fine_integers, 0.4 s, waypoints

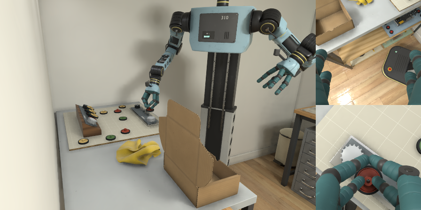R 252 -327 951, 48 2 -88, 2 -100 -1, 0, tips 19 -5 131, 19 8 130, -19 13 131, -19 -13 131. L 314 288 1165, 29 -58 -76, -92 -40 -4, 112, tips 19 66 131, 19 -66 131, -19 -66 131, -19 66 131. Base. Camera 1338 324 1374, -84 -45 -31, -48 88 2
25196,-32677,95139,-30304,-234,-7788,0,1858,-530,13054,1857,757,13046,-1857,1276,13130,-1857,-1329,13149,31375,28823,116519,22169,-14772,8450,11170,1857,6612,13103,1857,-6616,13100,-1857,-6616,13100,-1857,6615,13100,0,0,0

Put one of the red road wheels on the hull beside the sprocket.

25083,-32780,94687,-30357,-194,-7759,0,1858,-360,13043,1857,384,12923,-1857,725,12938,-1857,-733,12959,31471,28862,116500,22175,-14777,8442,11170,1857,6612,13103,1857,-6616,13100,-1857,-6616,13100,-1857,6616,13100,-3,3,0
